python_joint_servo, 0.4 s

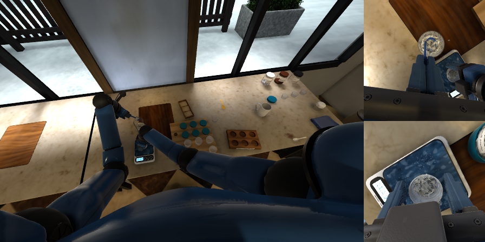R joints -40 31 45 11 -59 -34, 500 193 62, 11 32 -94, 94 -34 0, 66. L joints 6 23 94 12 -100 131, 619 230 258, 30 -17 -94, -71 -70 -10, 6. Torso joints 770. Base. Head -10 57. Camera 99 -12 922, 53 -10 -84, -18 -98 0
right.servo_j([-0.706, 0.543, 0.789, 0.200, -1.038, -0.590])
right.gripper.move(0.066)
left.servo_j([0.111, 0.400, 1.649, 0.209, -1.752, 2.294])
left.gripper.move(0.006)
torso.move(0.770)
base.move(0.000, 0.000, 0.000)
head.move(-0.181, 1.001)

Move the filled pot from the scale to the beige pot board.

right.servo_j([-0.705, 0.544, 0.788, 0.201, -1.037, -0.591])
right.gripper.move(0.058)
left.servo_j([0.110, 0.400, 1.649, 0.209, -1.752, 2.294])
left.gripper.move(0.000)
head.move(-0.181, 1.000)
